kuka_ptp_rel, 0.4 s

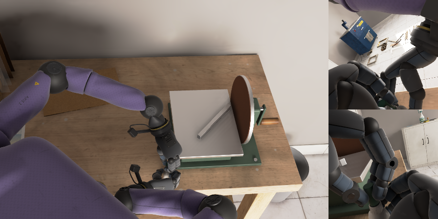R joints 86 3 -124 107 -160 103 20, 478 -16 27, 71 42 -57, 51 -86 0, 15, tips 17 21 105, 26 52 107, 7 52 107. L joints 94 19 -105 82 123 -46 -53, 479 -12 75, -1 -6 -100, 17 98 -6, 2, tips 17 -30 105, 26 -48 106, 7 -48 106. Torso joints 360. Camera -9 -339 1104, 50 36 -79, 64 -76 5

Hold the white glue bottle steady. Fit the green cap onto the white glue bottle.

R: PTP_REL {A1 0.09, A2 0.04, A3 0.06, A4 0.06, A5 0.05, A6 0.00, A7 -0.05}
R: GRIP(0.2)
L: PTP_REL {A1 -0.33, A2 -0.10, A3 -0.25, A4 -0.24, A5 0.04, A6 0.29, A7 -0.38}
L: GRIP(0.0)
L: SET_thumb({thumb_x 1.1, thumb_y -5.6, thumb_z -2.7})
L: SET_index({index_x 0.0, index_y 4.0, index_z -2.0})
L: SET_middle({middle_x 0.0, middle_y 1.9, middle_z -1.4})
